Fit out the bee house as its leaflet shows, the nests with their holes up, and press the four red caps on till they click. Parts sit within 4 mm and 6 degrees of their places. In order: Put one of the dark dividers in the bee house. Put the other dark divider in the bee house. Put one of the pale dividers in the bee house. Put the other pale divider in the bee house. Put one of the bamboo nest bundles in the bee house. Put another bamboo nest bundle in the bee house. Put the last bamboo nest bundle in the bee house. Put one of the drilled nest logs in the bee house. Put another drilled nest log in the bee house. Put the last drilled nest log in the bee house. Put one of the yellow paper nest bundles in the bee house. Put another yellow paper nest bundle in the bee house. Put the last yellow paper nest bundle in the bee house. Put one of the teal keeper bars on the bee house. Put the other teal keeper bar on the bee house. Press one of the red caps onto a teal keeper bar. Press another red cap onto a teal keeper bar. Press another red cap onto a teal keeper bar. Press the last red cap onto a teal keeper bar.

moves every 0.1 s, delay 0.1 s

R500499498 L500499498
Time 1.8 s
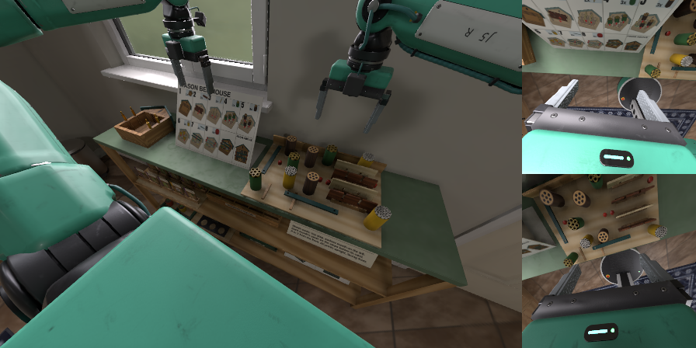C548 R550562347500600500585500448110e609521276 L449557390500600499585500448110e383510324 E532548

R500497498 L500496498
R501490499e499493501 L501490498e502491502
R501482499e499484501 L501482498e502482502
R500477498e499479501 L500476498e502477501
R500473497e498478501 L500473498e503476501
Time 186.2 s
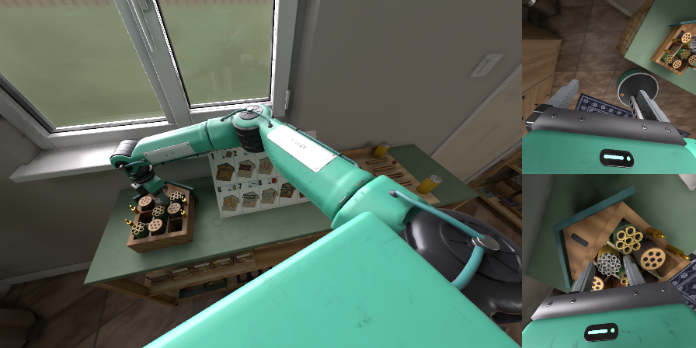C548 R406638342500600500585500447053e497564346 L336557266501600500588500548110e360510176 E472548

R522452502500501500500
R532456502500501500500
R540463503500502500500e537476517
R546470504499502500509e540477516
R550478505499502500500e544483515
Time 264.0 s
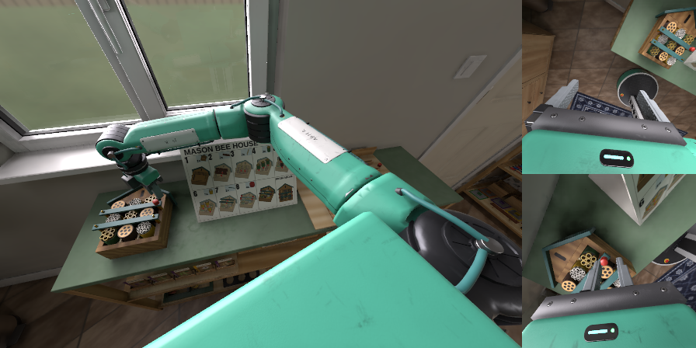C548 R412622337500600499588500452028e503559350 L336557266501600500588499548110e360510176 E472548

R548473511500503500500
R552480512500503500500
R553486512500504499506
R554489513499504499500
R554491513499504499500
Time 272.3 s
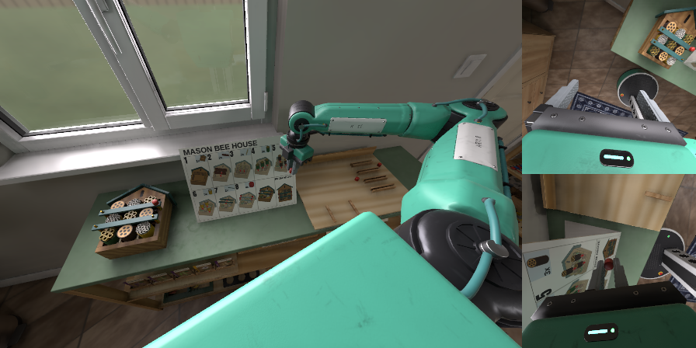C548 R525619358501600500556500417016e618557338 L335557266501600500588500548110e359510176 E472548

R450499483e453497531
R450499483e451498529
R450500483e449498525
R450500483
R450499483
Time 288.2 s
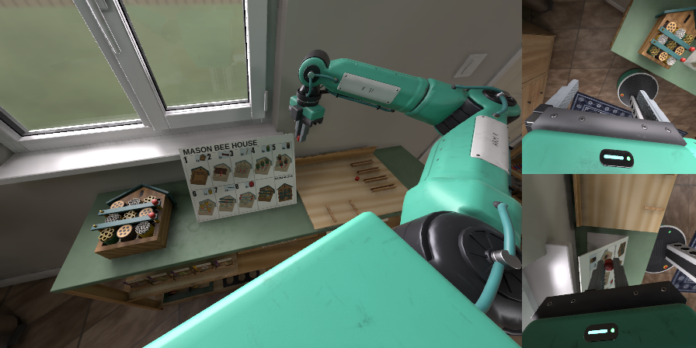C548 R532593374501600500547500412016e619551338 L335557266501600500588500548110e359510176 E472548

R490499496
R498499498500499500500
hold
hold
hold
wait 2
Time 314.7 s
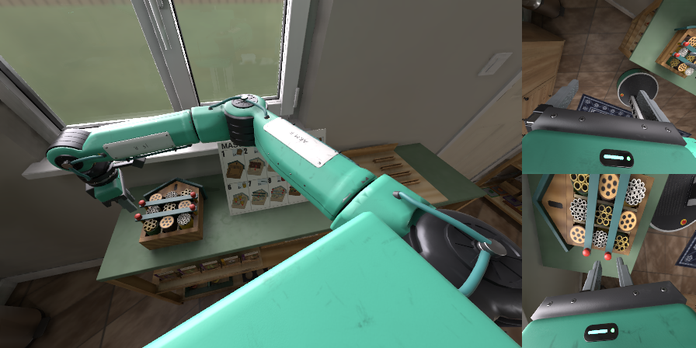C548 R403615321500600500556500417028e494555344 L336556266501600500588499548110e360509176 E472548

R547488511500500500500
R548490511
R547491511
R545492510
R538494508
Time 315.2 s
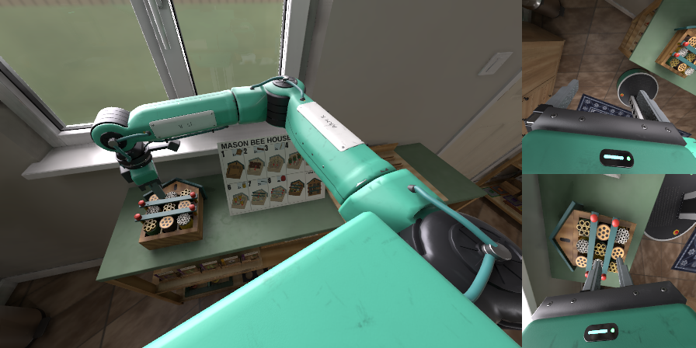C548 R427607327499600500556500417028e516551356 L336556266501600500588500548110e360509176 E472548

R526495506
R515497503
hold
hold
hold
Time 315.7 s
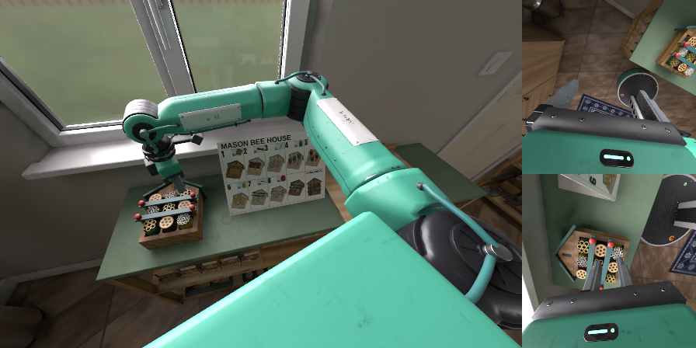C548 R439605330500600500556500417028e528550360 L335556266501600500588500548110e359510176 E472548

hold
hold
hold
hold
hold
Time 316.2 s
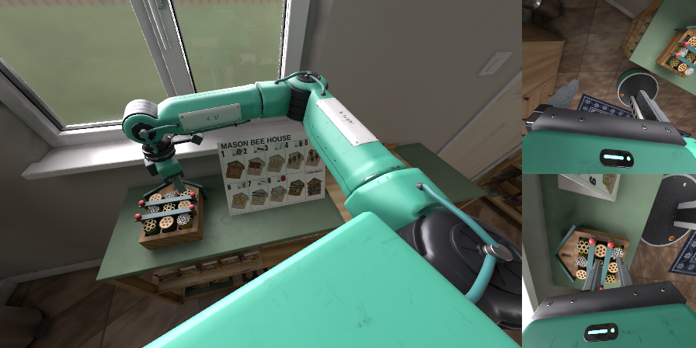C548 R439605330500600500556500417028e528550360 L335556266501600500588500548110e359509176 E472548

hold
hold
hold
hold
hold
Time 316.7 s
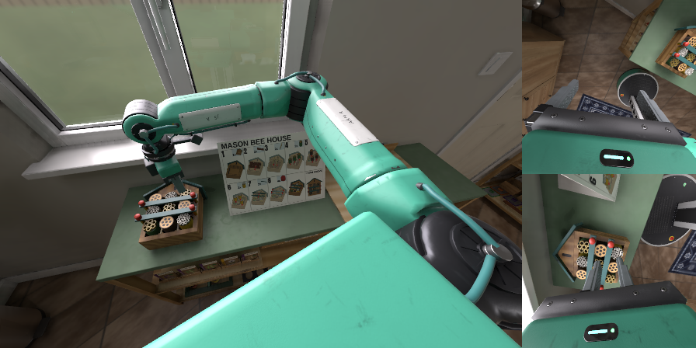C548 R439605330500600500556500417028e528550360 L335556266501600500588500548110e360509176 E472548

done
